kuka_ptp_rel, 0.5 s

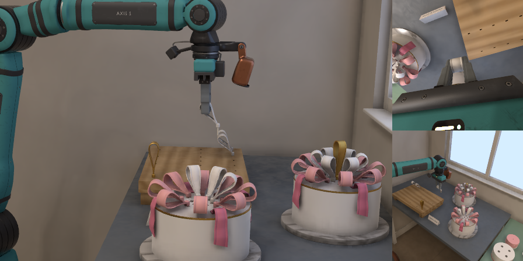R joints 39 4 84 1 89 -14, 570 -400 260, 3 -1 -100, 41 91 1, 21. Base. Camera 38 -1865 521, 32 93 -20, 95 -32 3

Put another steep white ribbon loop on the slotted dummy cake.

PTP_REL {A1 11.18, A2 3.98, A3 -4.78, A4 0.06, A5 1.31, A6 -9.57}
GRIP(18.5)
